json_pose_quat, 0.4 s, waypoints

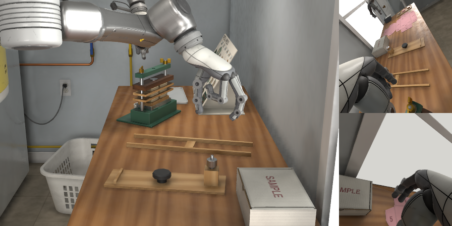R 703 -296 302, 0 0 -100, 86 -51 0, 66, tips 12 10 134, 26 92 136, 7 92 135, -11 44 71. L 502 485 279, 0 0 -100, -35 94 0, 61, tips 11 -4 136, 20 -99 138, 6 -63 120, -11 -43 71. Base. Camera 584 -1365 639, 1 95 -31, 100 -1 0
{"right": {"position": [0.703, -0.296, 0.302], "rotation": [0.001, 0.868, 0.496, 0.000], "gripper": 0.066, "thumb": [0.012, 0.010, 0.134], "index": [0.026, 0.092, 0.136], "middle": [0.007, 0.092, 0.135], "ring": [-0.011, 0.044, 0.071]}, "left": {"position": [0.502, 0.485, 0.279], "rotation": [0.002, -0.177, 0.984, -0.001], "gripper": 0.061, "thumb": [0.011, -0.004, 0.136], "index": [0.020, -0.099, 0.138], "middle": [0.006, -0.063, 0.120], "ring": [-0.011, -0.043, 0.071]}, "base": [0.000, 0.000, 0.000]}

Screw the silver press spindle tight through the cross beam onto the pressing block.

{"right": {"position": [0.702, -0.296, 0.301], "gripper": 0.067, "middle": [0.007, 0.093, 0.135]}, "left": {"position": [0.502, 0.486, 0.278], "rotation": [-0.001, -0.180, 0.984, 0.001], "gripper": 0.104, "thumb": [0.009, 0.010, 0.134], "index": [0.025, -0.111, 0.135], "middle": [0.007, -0.113, 0.135]}}
